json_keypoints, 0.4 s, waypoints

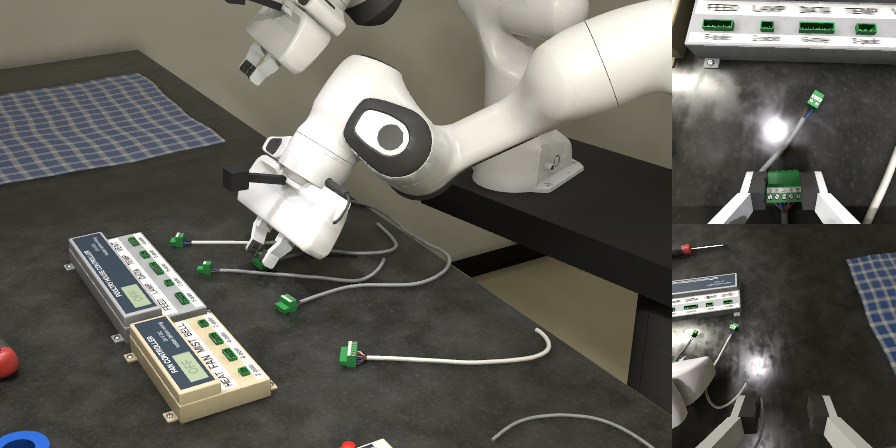R 623 -380 197, 66 -25 -71, -36 -93 0, 36. L 760 -184 24, 61 -11 -78, -17 -99 0, 24. Camera 1434 773 598, -58 -70 -42, -76 65 -2
{"right": {"points": [544.1, -350.0, 282.5, 633.0, -354.1, 197.4, 613.1, -406.3, 197.4]}, "left": {"points": [687.0, -171.6, 118.5, 756.6, -206.0, 24.4, 764.1, -162.5, 24.4]}}

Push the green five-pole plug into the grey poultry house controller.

{"right": {"points": [539.8, -309.6, 278.3, 632.4, -309.8, 197.0, 619.2, -363.9, 201.2]}, "left": {"points": [680.3, -125.6, 192.7, 739.9, -157.5, 93.0, 742.6, -137.8, 90.4]}}
